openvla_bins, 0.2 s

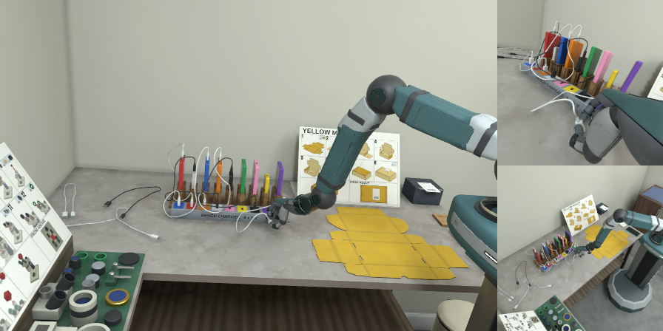R 69 198 1375, -52 80 29, -29 -49 82, 0, tips 18 37 106, 19 56 108, 7 45 63. Base. Camera 707, 10 -93 -37

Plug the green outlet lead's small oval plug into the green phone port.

125 132 123 116 134 153 0 128 128 128 128 128 128 128 128 128 128 128 128
